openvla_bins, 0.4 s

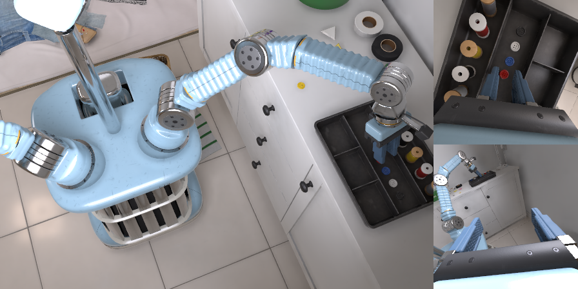R -479 247 935, 97 7 22, -1 96 -27, 94. L 414 21 1114, 21 66 72, -84 50 -21, 28. Camera 1084, 0 -39 -92

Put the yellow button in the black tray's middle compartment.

128 128 128 128 128 128 255 94 84 132 130 112 96 109
